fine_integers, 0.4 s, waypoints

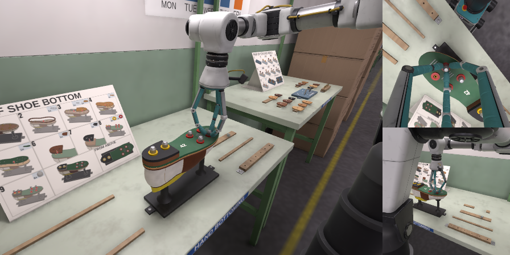R 435 -31 190, 0 0 -100, 0 100 0, 16, tips 0 -14 200, 13 7 200, -12 8 200. Base. Camera 242 495 482, 39 -80 -45, -89 -46 5
43501,-3117,18979,-4,31393,-21,1582,0,-1445,19959,1305,679,19987,-1152,754,19995,0,0,0

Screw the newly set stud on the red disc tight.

43496,-3232,18985,-2737,31288,10,2085,0,-1710,19961,1478,867,19991,-1474,864,19993,-6,6,-2
